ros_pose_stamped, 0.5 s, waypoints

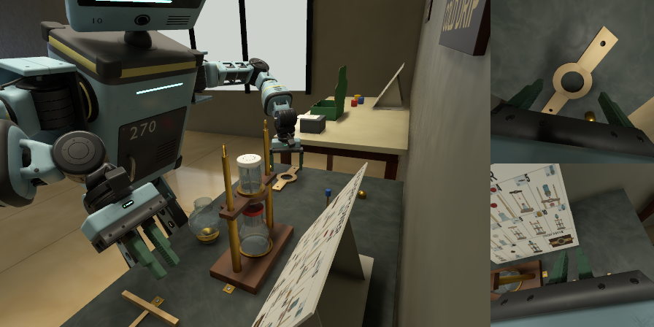R 472 -344 222, 64 1 -77, 0 -100 -1, 18. L 363 406 54, 1 0 -100, -92 -39 -1, 105. Base. Camera 760 -548 519, -49 78 -39, 86 50 -7
right_pose: {position: {x: 0.4715, y: -0.3443, z: 0.2215}, orientation: {x: -0.940, y: 0.004, z: -0.342, w: 0.005}}
right_gripper: {position: 0.0175}
left_pose: {position: {x: 0.3635, y: 0.4059, z: 0.0542}, orientation: {x: -0.835, y: 0.551, z: -0.004, w: 0.001}}
left_gripper: {position: 0.1052}
base: {forward: 0.0000, left: 0.0000, turn_left: 0.000}

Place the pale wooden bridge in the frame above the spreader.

right_pose: {position: {x: 0.4714, y: -0.3444, z: 0.2215}, orientation: {x: -0.940, y: 0.004, z: -0.342, w: 0.005}}
left_pose: {position: {x: 0.3636, y: 0.4058, z: 0.0111}, orientation: {x: -0.835, y: 0.550, z: -0.004, w: 0.001}}
